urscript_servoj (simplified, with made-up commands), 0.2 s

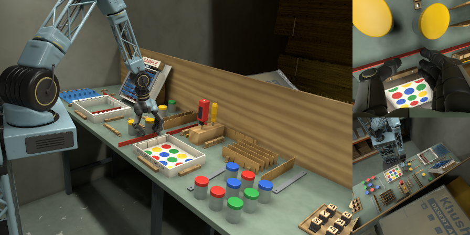R joints -40 40 -17 123 29 9 4, 592 227 54, 20 -1 -98, 98 -8 20, 45, tips 0 -38 175, 30 31 178, 0 31 178, -30 30 178. Torso joints 594. Base. Camera 17 -1020 672, 47 80 -37, 87 -48 6
servoj([-0.7014, 0.6912, -0.2937, 2.1543, 0.5075, 0.1604, 0.0739])
rq_move(179)
set_thumb([0.000, -0.038, 0.175])
set_index([0.030, 0.031, 0.178])
set_middle([0.000, 0.031, 0.178])
set_ring([-0.030, 0.030, 0.178])
set_torso([0.594])
set_base([0.000, 0.000, 0.0000])

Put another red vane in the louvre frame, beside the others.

servoj([-0.7014, 0.6984, -0.2857, 2.1636, 0.5132, 0.1201, 0.0741])
rq_move(209)
set_thumb([0.000, -0.029, 0.176])
set_index([0.030, 0.019, 0.178])
set_middle([0.000, 0.019, 0.178])
set_ring([-0.030, 0.019, 0.178])
set_base([0.000, 0.000, -0.0003])
